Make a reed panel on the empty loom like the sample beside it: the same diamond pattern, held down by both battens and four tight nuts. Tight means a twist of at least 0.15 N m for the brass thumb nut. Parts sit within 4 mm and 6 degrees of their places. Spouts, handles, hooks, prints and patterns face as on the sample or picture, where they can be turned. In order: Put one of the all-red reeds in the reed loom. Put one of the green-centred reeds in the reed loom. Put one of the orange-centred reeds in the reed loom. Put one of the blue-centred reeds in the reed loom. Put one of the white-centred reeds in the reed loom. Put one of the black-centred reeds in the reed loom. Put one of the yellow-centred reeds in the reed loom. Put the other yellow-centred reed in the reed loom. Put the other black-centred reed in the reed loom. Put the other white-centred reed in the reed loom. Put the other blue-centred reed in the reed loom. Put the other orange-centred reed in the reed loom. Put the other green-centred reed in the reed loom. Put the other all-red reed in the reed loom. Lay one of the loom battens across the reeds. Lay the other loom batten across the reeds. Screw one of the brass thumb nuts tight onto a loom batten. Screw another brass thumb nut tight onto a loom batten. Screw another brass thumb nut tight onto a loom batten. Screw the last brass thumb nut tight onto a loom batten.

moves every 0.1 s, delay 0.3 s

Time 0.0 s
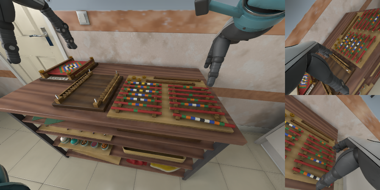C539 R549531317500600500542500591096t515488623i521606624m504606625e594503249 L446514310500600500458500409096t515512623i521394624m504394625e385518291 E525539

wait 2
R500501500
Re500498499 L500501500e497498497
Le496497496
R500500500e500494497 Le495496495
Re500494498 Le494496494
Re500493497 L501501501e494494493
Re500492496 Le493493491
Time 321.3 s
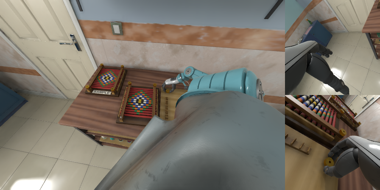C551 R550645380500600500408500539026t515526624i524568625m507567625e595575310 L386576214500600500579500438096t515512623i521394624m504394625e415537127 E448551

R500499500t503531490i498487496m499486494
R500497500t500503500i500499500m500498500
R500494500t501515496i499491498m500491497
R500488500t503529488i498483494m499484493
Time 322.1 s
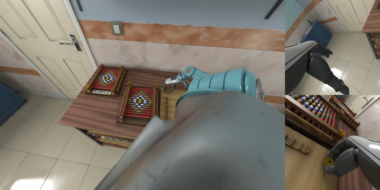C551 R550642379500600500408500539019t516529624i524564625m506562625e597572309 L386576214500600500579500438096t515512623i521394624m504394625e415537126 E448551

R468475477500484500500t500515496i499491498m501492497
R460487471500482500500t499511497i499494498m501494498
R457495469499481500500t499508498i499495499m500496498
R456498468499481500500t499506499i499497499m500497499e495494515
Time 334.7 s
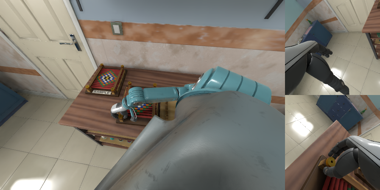C551 R468634317501600500400501494033t514523624i523571625m507571625e562585331 L386576214500600500579500438096t515512623i521394624m504394625e414537126 E448551

R498500502499445501500
R498499500499444500500
R499499500499443500500
R499499500499443500500
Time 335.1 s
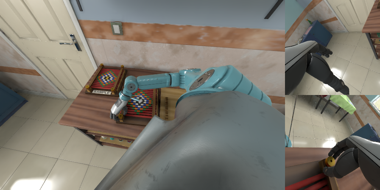C551 R468634318501600501433501426033t515523624i523571625m507571625e552578341 L386576214500600500579500438096t515512623i521394624m504394625e414537126 E448551

R499500500500443500500
R499500500500443500500
R499500499501444500500e451493496
R499500499501452499500e460485500
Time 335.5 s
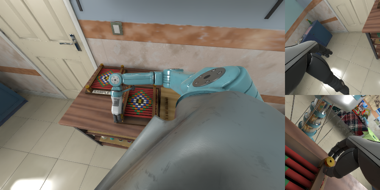C551 R467633318500600499508499400033t515523624i523571625m507571625e531579341 L386576214500600500579500438096t515512623i521394624m504394625e415537126 E448551

R500500500501473499500
hold
R501500500500499500500
R500500500
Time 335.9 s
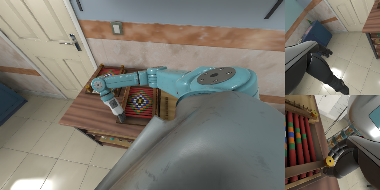C551 R467633318500600499565499424033t515523624i523571625m507571625e516575341 L386576214500600500579500438096t515512623i521394624m504394625e415537127 E448551

hold
hold
hold
Rt500504500i500497500m500496500e499496502
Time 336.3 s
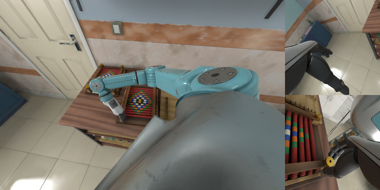C551 R467633318500600499566499425033t515523624i523571625m507571625e516575340 L386576214500600500579500438096t515512623i521394624m504394625e415537126 E448551

R500500500501501500500i500496500m500495500
Rt500504500e500494503
R500500501500504500500t500504500i500496500m500496500
R500500501500522500500i500496500m500497500
R500501501500542500500i500499500m500498500e532501508
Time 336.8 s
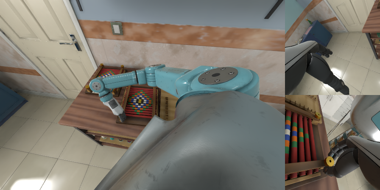C551 R467633318500600500566500424026t515526624i523568625m507567625e516573341 L386576214500600500579500438096t515512623i521394624m504394625e415537126 E448551

R501501501500553501500t501516495i499493498m499492497
R501500501500556501500t503530488i498486495m499485493
R501500501500556500500t504534485i498483494m499483492
R501500500500556500500i498482494m499482492
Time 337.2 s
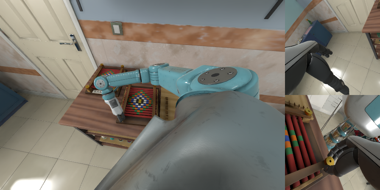C551 R467633318500600500531500405023t515528624i524567625m507566626e527573344 L386576214500600500579500438096t515512623i521394624m504394625e415537126 E448551

R501500499500556500500
R501500499500556501500t504530487i497484495m500484493e545495495
R501500498500555501500t504527489i497486496m501486494e540507487
R500500497500554501500t503523492i497489497m501488496e535524475
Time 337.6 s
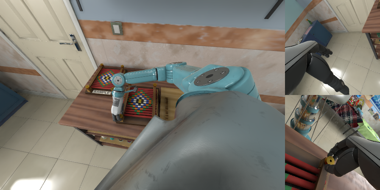C551 R468634319501600501453501412018t515531623i525565625m505564625e547572345 L386576214500600500579500438096t515512623i521394624m504394625e415537126 E448551

R500500497500555501500t503519493i498491497m500490496e527536466
R500500498500556501500t503517495i498493498m499492497
R500500498500557501500t503514496i499494498m499493497e504544456
R499500498500557500500t503513496
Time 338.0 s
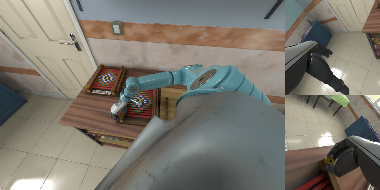C551 R468633318501600500405501470019t515530624i524565625m507564625e561580336 L386576214500600500579500438096t515512623i521394624m504394625e415537126 E448551

R499500499501557500500t503516495i499493498m500492497
R499500499501557500500t504519494i498492497m500491496
R499500499501557500500t504523492i498490497m500489496
R498500499501555500500t504525491i498489496m500488495
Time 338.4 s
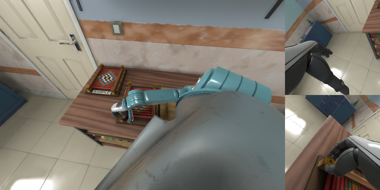C551 R468633318500600499412501548020t515529624i524565625m506564625e559598317 L386576214500600500579500438096t515512623i521394624m504394625e414537126 E448551

R498500499501537500500t504527490i498488496e465514470
R499499499500516500500
Rm499488495
R499500499t504525491i498489497
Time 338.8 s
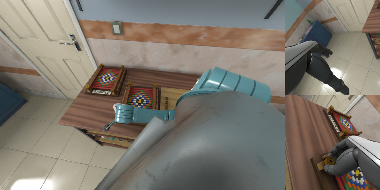C551 R467633318500600500471500596019t515529624i524564624m506564625e543609298 L386576214500600500579500438096t515512623i521394624m504394625e414537127 E448551

Rt504519494i499492498m499491497
Rt502510497i499495499m500495498
Rt500501500i500499500m501499500
R499500500500499500500t500499500i500500499m501501500
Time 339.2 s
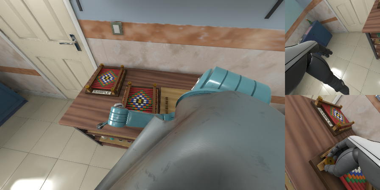C551 R467633318500600500477500597019t515530624i523565625m506564625e542609298 L386576214500600500579500438096t515512623i521394624m504394625e414537126 E448551

Rt500499500i500501500m500501500
R499500499500489499500t500499500i500502500m500502500
R500500499500469499500t500498500i500503500m500502500
R501500500500452500500t500496500i500503500m500504500
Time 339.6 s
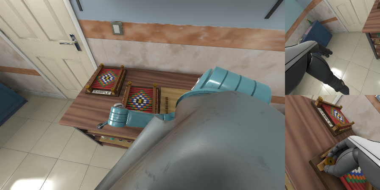C551 R467633318500600500476500597023t515527624i524566625m506566625e543609298 L386576214500600500579500438096t515512623i521394624m504394625e415537126 E448551

R502500500500445500500t500497500i500501500m500503499e544467551
R501500500500444500500t500497500
R500500500499444500500i500501500m500501500
R501500501499443500500
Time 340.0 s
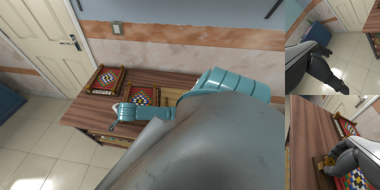C551 R467634318501600501427500568030t515524624i524569625m506569625e556602312 L386576214500600500579500438096t515512623i521394624m504394625e414537126 E448551

R501500502499443500500
R500499502499445500500i500501500
R499499502498446500500e478466534
R499500503499446500500e470476526
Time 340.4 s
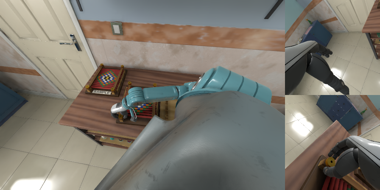C551 R468634318501600501400501493032t515523624i524570625m506571625e562583333 L386576214500600500579500438096t515512623i521394624m504394625e414537126 E448551

R499500504499445500500
R499499501499444500500
R499499500499444500500
R498500500500443500500
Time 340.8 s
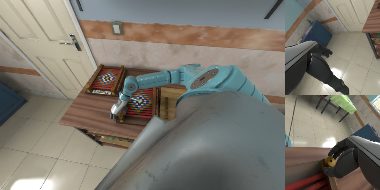C551 R468634319501600501433501426032t515523624i524570625m506571625e551574343 L386576214500600500579500438096t515512623i521394624m504394625e415537126 E448551

R498500500500443500500
R499500499500443499500
R500500499501444499500
R499500499501452499500
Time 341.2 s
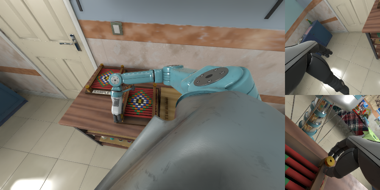C551 R467634319499600500508500400032t515523624i524570625m506571625e531576343 L386576214500600500579500438096t515512623i521394624m504394625e415537126 E448551

R499499500501473499500
R500500500501491499500
hold
R500500500500500500500
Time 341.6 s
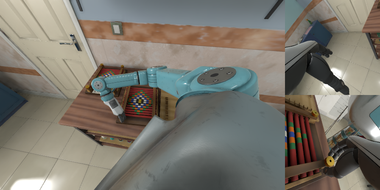C551 R467633318500600500565500424032t515523624i524570625m506571625e516575340 L386576214500600500579500438096t515512623i521394624m504394625e415537127 E448551

hold
Rt500501500m500498500
Rt500504500i500497500m500495500
R500500500500501501500
Rt500504500m500495500
R501500500500502500500t500504500i500497500
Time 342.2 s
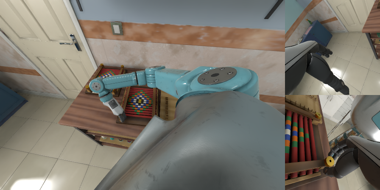C551 R467633318500600500566500425030t515524624i524570625m506569625e516575340 L386576214500600500579500438096t515512623i521394624m504394625e415537126 E448551

R500500501500518500500i500497500m501500500e512499505
R500500501500539500500t500499500i500497500
R501500501500552500500t501510498i499496499m500493498
R501500501500556500500t503524492i498489497m499485494
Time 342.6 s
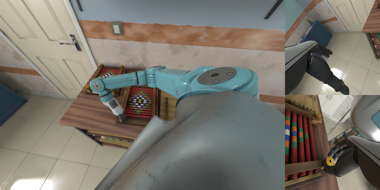C551 R467633318500600500558500419023t515528624i524567625m506566626e518575341 L386576214500600500579500438096t515512623i521394624m504394625e415537127 E448551

R501500501500556500500t505537483i497483494m498479490
R502500500499556500500t505535484m498481491e552494503
R502500500499556501500t505532486m499482492
R502500499500557501500t505530488i498484495m500484494
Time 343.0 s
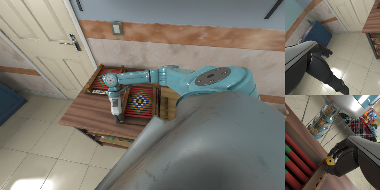C551 R467633319500600501486501401019t514530624i523566625m506564625e536576343 L386576214500600500579500438096t515512623i521394624m504394625e415537126 E448551

R501500498500556500500t505527489i499485495m501486494e542503488
R501500497499556500500t504523491i499488496m501488495e536522475
R501500497499555501500t503519494i499491498m501490496e528532467
R501500496500555501500t503515495i499493498m500492497
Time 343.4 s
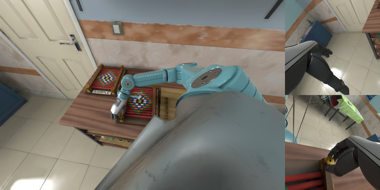C551 R468634319501600501419501442018t514531624i523566625m505563625e555574342 L386576214500600500579500438096t515512623i521394624m504394625e415537126 E448551

R500500497500555500500t503512497i499495499m500494498
R499500497500556500500t504511498
R499500497500557500500t504512497
R499500497500558500500t504516496i499494499m500492497
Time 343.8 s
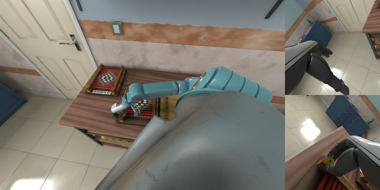C551 R468633318500600500401500516020t513530624i524565625m506564625e563588328 L386576214500600500579500438096t515512623i521394624m504394625e414537126 E448551

R499500498500557500500t504515495m500493497
R498500498501556500500t504515496
R498500498501541500500t504514496i499495498
R498500498501519500500
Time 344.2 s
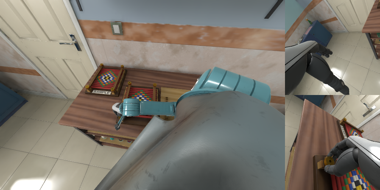C551 R468633318500600499443501582020t514529624i524565625m506563625e552605306 L386576214500600500579500438096t515512623i521394624m504394625e414537126 E448551

R498500499500505500500t505514496
Rt505516495i499494498m500492497
Rt505519494i498492498m499491497
R499500500t505520493m499490496
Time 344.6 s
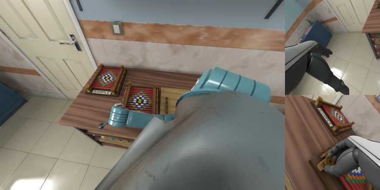C551 R468633318500600500477500597020t514529624i524565625m506564625e543610296 L386576214500600500579500438096t515512623i521394624m504394625e414537126 E448551

hold
Ri499491497
R499500500
Rt503515496i499493498m500494498
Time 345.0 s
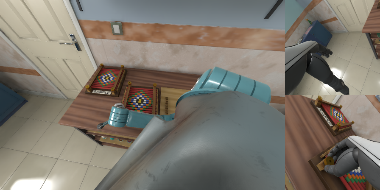C551 R468634318500600500477500597019t515529624i523566625m505563625e543610296 L386576214500600500579500438096t515512623i521394624m504394625e414537127 E448551

R498500499t501505499i499498500m500498500
R497500499500499500500t500499500i500501500m500501500
R497500499t500499500i500502500m500501500
R498500499500495500500t500499500i500502500m500502500
R498500499500477500500t501499500i500503500m500503500
R499500499500457500500t501497499i500504500m500504499
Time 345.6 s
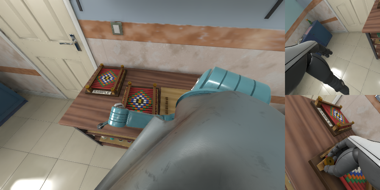C551 R467633318500600500477500597023t514527624i524567625m505564625e543610296 L386576214500600500579500438096t515512623i521394624m504394625e414537126 E448551

R501500499500447500500t501496499i500502500m500503499e543473549
R502500500500444500500t500498500
R501500500500444500500m501503500
R501500500499444500500t500499501
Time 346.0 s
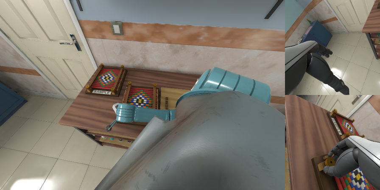C551 R467633318500600500432500574029t515524623i524570625m505568625e554604309 L386576214500600500579500438096t515512623i521394624m504394625e414537126 E448551

R501500501499443500500i500501500
R501499503499444500500
R500499503499445500500
R499499503499446500500
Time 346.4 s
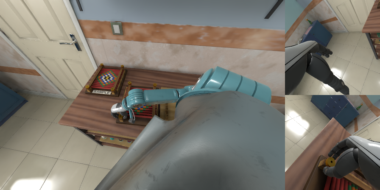C551 R468634317501600500400501502033t515523624i523570625m506571625e563586330 L386576214500600500579500438096t515512623i521394624m504394625e415537126 E448551

R498500502500445501500
R498500501499444501500
R499500500499444500500
R499499500500443500500
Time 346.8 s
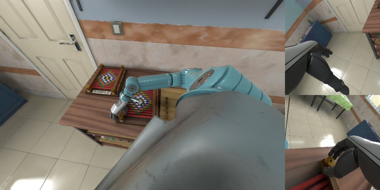C551 R468634319500600501428501431033t515522624i524571625m506571625e553577341 L386576214500600500579500438096t515512623i521394624m504394625e415537126 E448551

R499499499500443500500
R498500499501443499500
R499500499501444499500
R499500499501446499500e455486498
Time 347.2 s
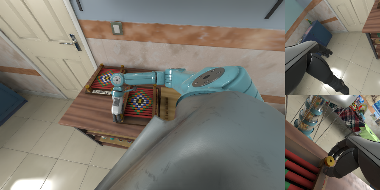C551 R467633318499600499500499400033t515522624i524571625m506571625e534579342 L386576214500600500579500438096t515512623i521394624m504394625e415537126 E448551

R500500500501464499500
R500500501501485500500
hold
R500500500500500500500
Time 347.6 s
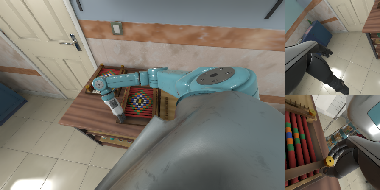C551 R467633318500600500564500423033t515522624i524571625m506571625e516575341 L386576214500600500579500438096t515512623i521394624m504394625e415537127 E448551

hold
R500500500t500505500i500496500m500496500
R501500500
R502500500500501500500t500505500
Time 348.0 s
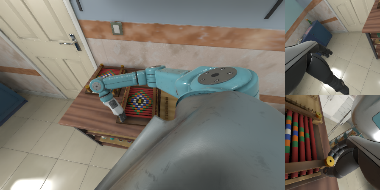C551 R467634318500600500566500425033t515522624i524571625m506571625e516575340 L386576214500600500579500438096t515512623i521394624m504394625e415537126 E448551

Rt500505500i500496500m500496500
R500500501500511499500t500499500e506498504
R500500501500531499500t501505499i500499500m500499500
R500500501500547500500t502520494i499493498m500492497
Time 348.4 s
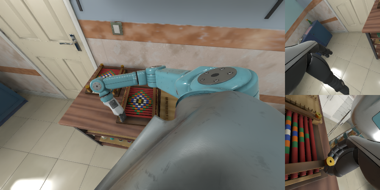C551 R467634318500600500566500425025t515527625i524567625m506567625e516575340 L386576214500600500579500438096t515512623i521394624m504394625e415537126 E448551

R501500501500555501500t504534486i498485495m499486493
R501500500500556500500t504535484i498482494m499483492
R501500500500556500500i497481493m499482492
R501499499500556500500t504532486i497482494m500483493
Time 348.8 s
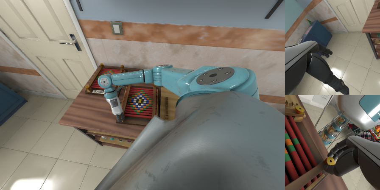C551 R467633318500600500514500401019t515531624i524566625m506566625e529576343 L386576214500600500579500438096t515512623i521394624m504394625e415537126 E448551

R501499499500556500500t504530488i497484495m500485494e547489500
R501500499500555500500t503526489i498485495m500486495e542493495
R500500498500554501500t503523492i498489497m500489496e537510483
R500500498500554501500t502517494i498491497m501492497e531527471
